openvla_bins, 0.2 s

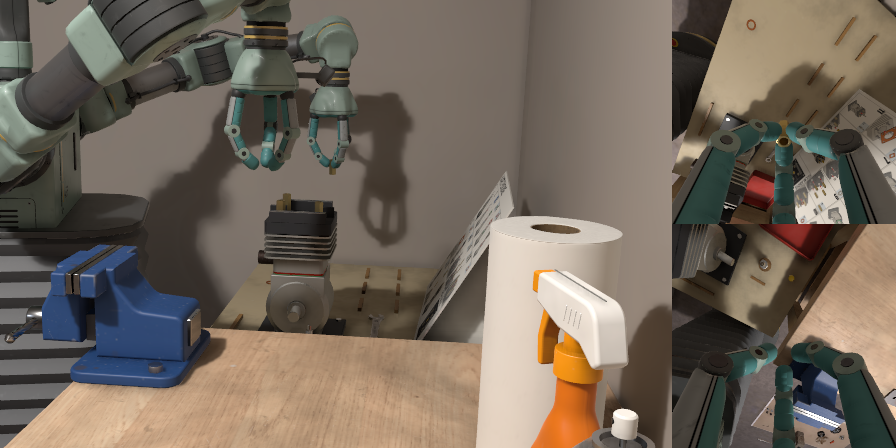R -99 -90 1124, -3 98 21, -10 20 -97, 16, tips 0 -16 147, 14 9 147, -14 8 146. L -7 -127 1634, -3 98 22, 56 -17 81, 7, tips 0 11 145, 9 -5 145, -11 -6 145. Base. Camera 494, 3 -98 -21

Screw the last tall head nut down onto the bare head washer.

128 128 128 128 128 128 29 128 128 128 128 128 128 128 128 128 130 138 89 129 70 115 6 128 128 128 128 128 128 128 128 128 128 128 128
